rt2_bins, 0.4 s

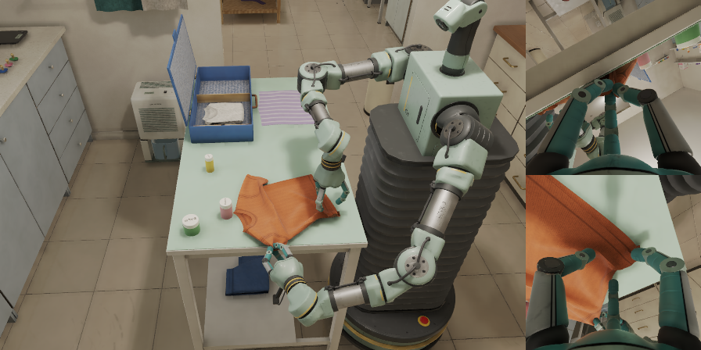R 372 124 895, 0 0 -100, -44 90 0, 59, tips 0 -38 147, 33 19 147, -33 19 147. L 551 294 863, 31 -93 -20, 95 32 -3, 2, tips 0 7 147, 11 -3 149, -4 -8 148. Base. Camera 601 1084 1855, -2 -75 -66, -100 3 -1

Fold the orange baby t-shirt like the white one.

0 128 128 128 128 128 128 148 128 128 128 128 128 128 128 128 128 126 132 128 128 128 128 166 128 128 128 128 128 128 128 128 128 128 128 128
